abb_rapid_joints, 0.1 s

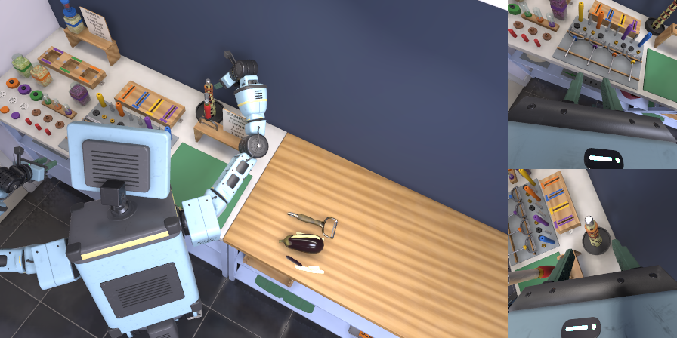R joints 127 56 -67 55 97 -89 147, 637 -495 315, 51 33 -80, 55 -83 1, 70. L joints 141 82 -93 133 -88 55 20, 464 262 260, 62 -46 -64, -59 -81 1, 34. Torso joints 411. Base. Camera -488 -198 1612, 45 -20 -87, -31 -95 5
T_ROB_R: MoveAbsJ [127.3,56.3,-66.8,54.6,96.6,-88.7,147.4], vmax, fine, tool0;
T_ROB_R: g_MoveTo 69.7;
T_ROB_L: MoveAbsJ [140.6,81.7,-92.5,132.6,-87.7,55.4,20.1], vmax, fine, tool0;
T_ROB_L: g_MoveTo 33.7;
Set_torso [410.8];
Set_base [0.0,0.0,0.0];

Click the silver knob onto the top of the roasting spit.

Stop;
